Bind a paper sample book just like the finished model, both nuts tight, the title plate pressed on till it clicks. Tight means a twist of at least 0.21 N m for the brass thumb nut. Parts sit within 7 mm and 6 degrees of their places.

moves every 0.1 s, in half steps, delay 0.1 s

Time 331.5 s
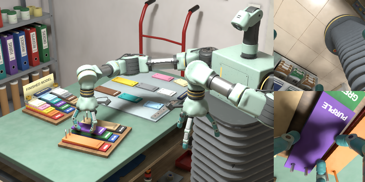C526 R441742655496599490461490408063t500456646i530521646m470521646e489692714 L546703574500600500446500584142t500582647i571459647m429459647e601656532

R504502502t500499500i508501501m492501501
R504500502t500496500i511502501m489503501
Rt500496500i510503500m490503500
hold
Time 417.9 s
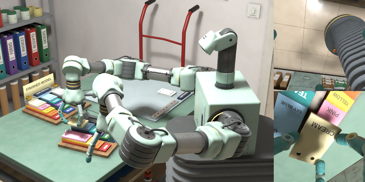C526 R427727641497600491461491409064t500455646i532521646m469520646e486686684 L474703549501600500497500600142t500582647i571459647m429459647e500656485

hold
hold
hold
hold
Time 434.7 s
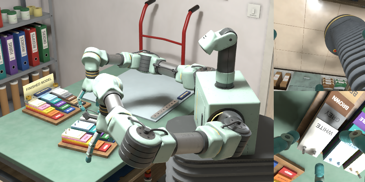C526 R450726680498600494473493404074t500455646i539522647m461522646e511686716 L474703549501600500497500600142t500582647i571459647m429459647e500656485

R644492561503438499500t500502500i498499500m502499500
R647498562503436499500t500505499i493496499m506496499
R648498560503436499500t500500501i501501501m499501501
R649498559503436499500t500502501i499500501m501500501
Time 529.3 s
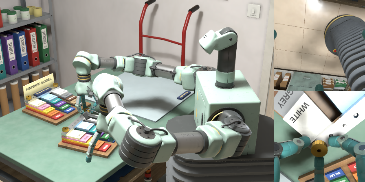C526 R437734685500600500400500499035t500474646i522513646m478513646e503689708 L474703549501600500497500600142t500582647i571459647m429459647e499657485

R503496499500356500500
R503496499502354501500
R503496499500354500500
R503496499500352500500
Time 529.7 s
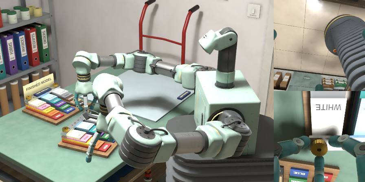C526 R437734685500600500435500424036t500474646i523513646m477513646e503684708 L474703549501600500497500600142t500582647i571459647m429459647e499657485

R503496499500352500500
R503496497500352500500
R503496497500354500500
R503496499500354500500
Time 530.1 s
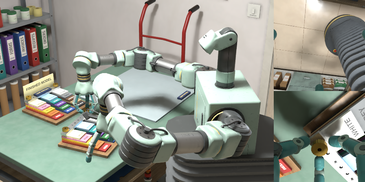C526 R437734685500600500519500402036t500474646i523513646m477513646e503680708 L474703549501600500497500600142t500582647i571459647m429459647e499657485

R503498499500352500500
R503498499500352500500
R503496499499352502500
R503496499500354500500
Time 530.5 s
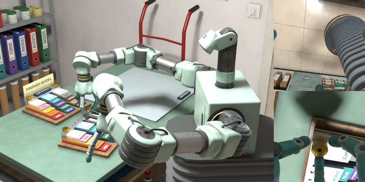C526 R437734685500600500588500453036t500474646i523513646m477513646e503677709 L474703549501600500497500600142t500582647i571459647m429459647e499657485

R503496499500354500500
R503496499500352500500
R503496499500352500500
R503496499500352500500
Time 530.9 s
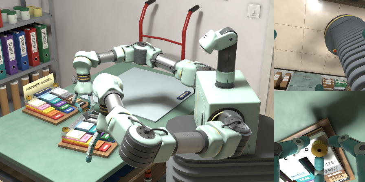C526 R437734685500600500592500539036t500474646i523513646m477513646e504674708 L474703549501600500497500600142t500582647i571459647m429459647e499657485

R503496497500354500500
R501496498500352500500
R503496499500352500500
R503498499500352500500
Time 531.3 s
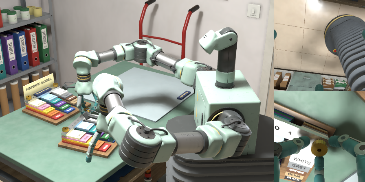C526 R437734685500600500528500596036t500474646i523513646m477513646e503671708 L474703549501600500497500600142t500582647i571459647m429459647e499657485

R503498499500354500500t500503500i497498500m503498500
R503496497500354500500t500509500i496498500m504498500
R503496499500360500500t500506500i496498500
R503496497500402500500t500504500i496498500m504498500
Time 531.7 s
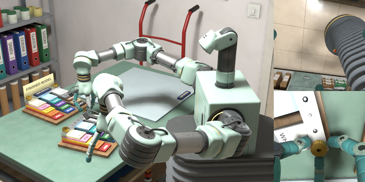C526 R437734685500600500443500582029t500479646i520511646m480511646e504669708 L474703549501600500497500600142t500582647i571459647m429459647e499657485

R501496498500450500500t500498500i496498500m504498500
Rt500501500i498499500m501500500
Rt500504498i497498498m504498498
R503498499500500500500t500508497i493495496m508496496
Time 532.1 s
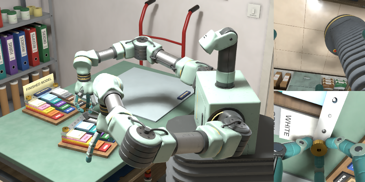C526 R437734685500600500420500559025t500479647i517510647m482510647e504668707 L474703549501600500497500600142t500582647i571459647m429459647e499657485

R503498499500508500500t500509497i492495496m508495496
R503496499500548500500t500507498i495496497m506496497
R503496499500596500500
R503496499500632500500m505495497
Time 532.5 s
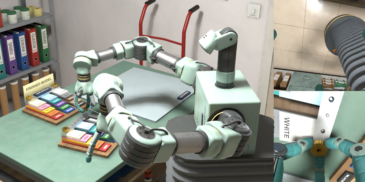C526 R437734685500600500436500577024t500480647i517509646m483511646e504669708 L474703549501600500497500600142t500582647i571459647m429459647e499657485

R503496499500644500500i494497497e496520498
R503496499500646500500t500507497i492497497m506493497
R503498499500646500500t500508496i491496496m507493496
R503496499502646501500t500509496i491495496m508492495
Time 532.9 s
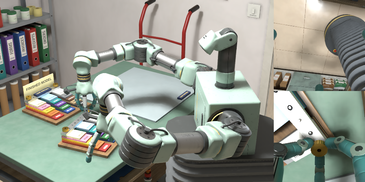C526 R437734685500600500517500598024t500481646i517510646m483511646e504672708 L474703549501600500497500600142t500582647i571459647m429459647e500657485

R503496499502646501500
R503496497502646501500
R503496497500646500500
R503496497500646500500
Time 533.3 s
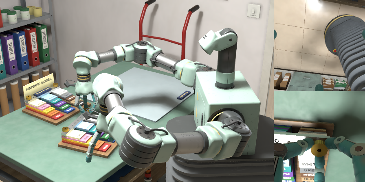C526 R437734685500600500587500549023t500481646i517510646m483510646e504674708 L474703549501600500497500600142t500582647i571459647m429459647e500657485

R503496499500646500500
R501496498500646500500
R502496496500646500500
R502496496500646500500
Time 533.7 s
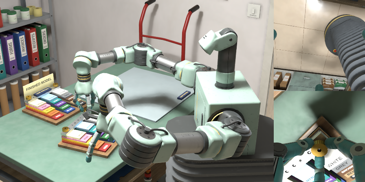C526 R437734685500600500593500464023t500481646i517510646m483511646e504677709 L474703549501600500497500600142t500582647i571459647m429459647e500657485

R502496496502646501500
R501496498502646501500
R501496498500646500500
R501496498500646500500e492528492 Le497500501
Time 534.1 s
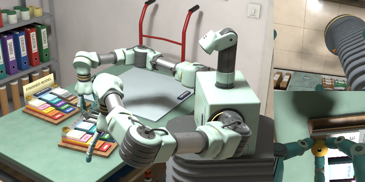C526 R437734685500600500532500405023t500481646i517510646m483510646e503680709 L474703549501600500497500600142t500582647i571459647m429459647e500657485

R501498498500646500500
R501498498500646500500
R501498498500646500500
R501496498500646500500i490496495m507491496
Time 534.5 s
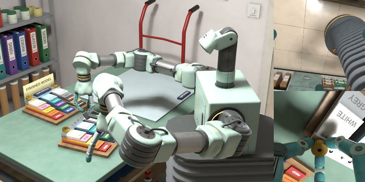C526 R437734685500600500447500415023t500481646i517509646m483510645e503685708 L474703549500600500497500600142t500582647i571459647m429459647e499656485

R501496498502646501500
R501496498502644501500
R501496498502638501500t500506497i493496497m506494497
R503496499500600500500t500502499i498499499m502498499
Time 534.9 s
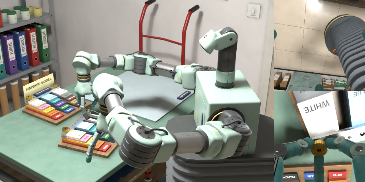C526 R437734684500600500401500486023t500480646i517510646m482509646e502689707 L474703549501600500497500600142t500582647i571459647m429459647e499656485

R503498499499558502500t500499500i501500500m500501500
Rt500499500i502501500m498502500
Rt500497500i503502500m497501500
R503496499500500500500t500497500i503502500m497502500
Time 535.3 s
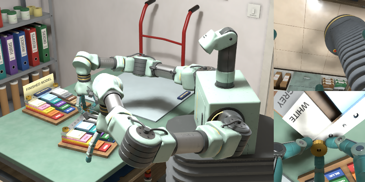C526 R437734685500600500401500511028t500478646i519510646m481511646e502690707 L474703549501600500497500600142t500582647i571459647m429459647e499656485

Rt500497500i503502500m498501500
Rt500498500m498501500
R503496499500492500500t500498500
R503496499500450500500i501501501
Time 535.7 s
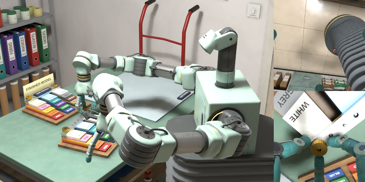C526 R437734685500600500401500511035t500474647i522512646m478512646e502690707 L474703549501600500497500600142t500582647i571459647m429459647e499656485

R503494499500404500500m499501501
R503494499500368500500
R503494497500356500500
R503496499500354500500
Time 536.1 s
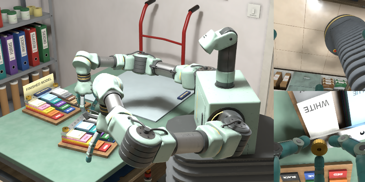C526 R437734685500600500415500447037t500474647i523513647m477513647e503686708 L474703549501600500497500600142t500582647i571459647m429459647e499656485

R503498499500352500500
R503498499500354500500
R503496499500354500500
R503496497499354502500
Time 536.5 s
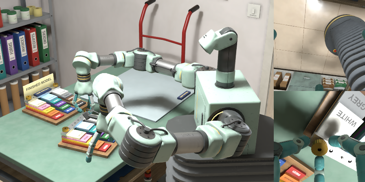C526 R437734685500600500488500401037t500474647i523513647m477513647e503682708 L474703549501600500497500600142t500582647i571459647m429459647e499656485

R503496499499352502500
R503496497500352500500
R503496499500354500500
R502496496500354500500
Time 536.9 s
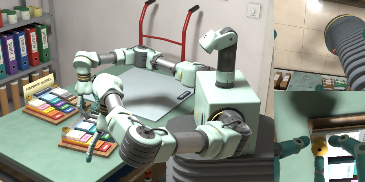C526 R437734685500600500569500428037t500474647i523513647m477513647e503678709 L474703549501600500497500600142t500582647i571459647m429459647e499656485

R501496498499354502500
R503496499500354500500
R503496499500354500500
R503498499500354500500
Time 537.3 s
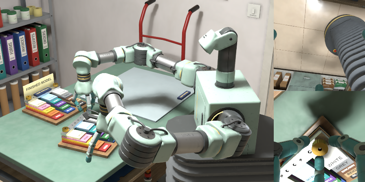C526 R437734685501600500600499508037t500474647i523513647m477513647e503675708 L474703549501600500497500600142t500582647i571459647m429459647e499656485

R503496499499352502500
R503498499499352502500
R503496499499354502500
R503498499502354501500
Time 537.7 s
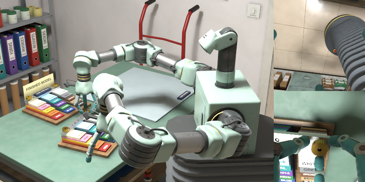C526 R437734685500600500557500582037t500474647i523513647m477513647e504672708 L474703549501600500497500600142t500582647i571459647m429459647e499656485

R503496499502354501500
R503496497500352500500
R503496497500354500500t500504500i496498500m504497500
R503496499500354500500t500505500i495497500m505497500
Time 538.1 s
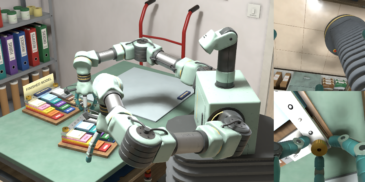C526 R437734684500600500472500596035t500475647i522513647m478513647e504670708 L474703549501600500497500600142t500582647i571459647m429459647e499656485

R503496499500362500500t500505500i495497500m505497500
R503496499500402500500t500505500i495497500m505497500
R501496498500450500500t500503500i498499499m502499499
Rt500503498i495497497m506497497
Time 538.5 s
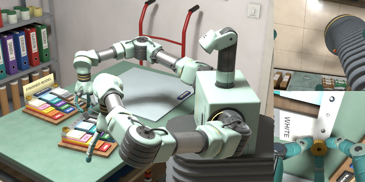C526 R437734685500600500420500560025t500479647i517510647m482510647e504668708 L474703549501600500497500600142t500582647i571459647m429459647e499656485

Rt500506497i492495495m510495495
Rt500508496i490493495m512494494
R503496499500508500500
R503496497500548500500m511495495
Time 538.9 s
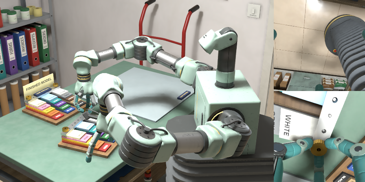C526 R437734685500600500420500560023t500480646i516509646m483509646e504668708 L474703549501600500497500600142t500582647i571459647m429459647e499656485

R503496497500596500500
R503496497500632500500t500508497i490495496
R503496497500644500500
R503496499500646500500
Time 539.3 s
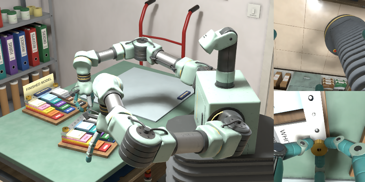C526 R437734685500600500474500596023t500480646i517509646m484510646e504670708 L474703549501600500497500600142t500582647i571459647m429459647e499656485

R503496499502646501500i489496495m509492495
R501496498502646501500
R501496498502646501500
R501496498500646500500e495522496
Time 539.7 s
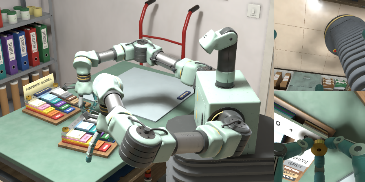C526 R437734685500600500558500582023t500481646i516509646m483510646e504672708 L474703549501600500497500600142t500582647i571459647m429459647e499656485

R503496499500646500500
R503496499500646500500
R503496497500646500500
R501496498500646500500
